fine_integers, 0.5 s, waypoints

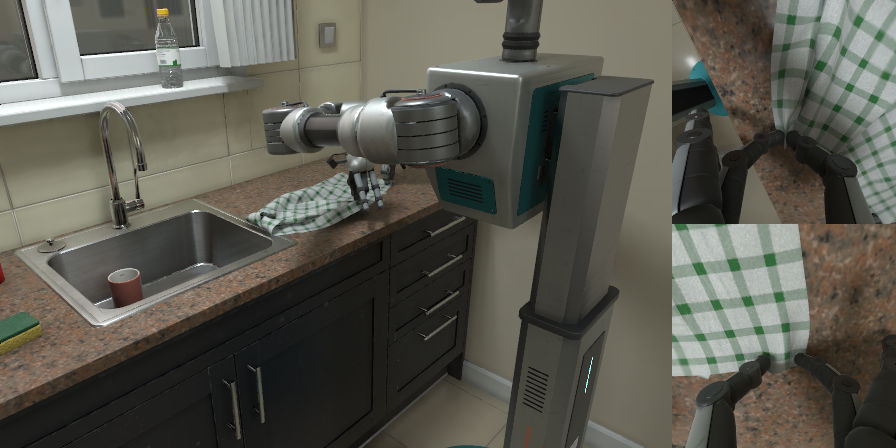R 655 -385 189, 1 -2 -100, 37 -93 3, 26, tips 0 -25 145, 23 102 129, 0 20 147, -23 103 129. L 517 -77 233, -3 1 -100, 94 -35 -4, 0, tips 0 11 144, 23 -88 141, 0 -7 146, -23 -86 142. Base. Camera -422 964 750, 65 -65 -39, -71 -70 -2
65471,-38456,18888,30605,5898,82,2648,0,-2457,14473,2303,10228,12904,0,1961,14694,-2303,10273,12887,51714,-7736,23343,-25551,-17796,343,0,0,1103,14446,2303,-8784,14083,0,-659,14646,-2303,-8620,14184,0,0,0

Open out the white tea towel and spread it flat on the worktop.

65510,-38644,18331,30516,5851,49,969,0,-1716,14545,2303,10183,12965,0,1030,14695,-2303,10264,12900,51825,-7813,23290,-25537,-17788,348,10,0,61,13968,2303,-8919,13957,0,1048,13802,-2303,-8854,14019,0,-16,1
